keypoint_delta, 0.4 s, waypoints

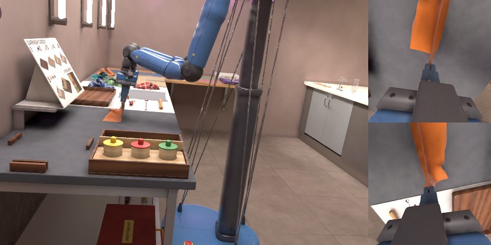R -282 317 1707, -10 99 -1, -99 -10 -11, 2. L -261 318 1507, -10 99 -1, 99 10 11, 2. Base. Camera 1286, 3 26 97, 99 -10 0

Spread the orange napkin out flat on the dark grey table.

R526534503525498503516502502 L526533503527499504517504503 B500500500
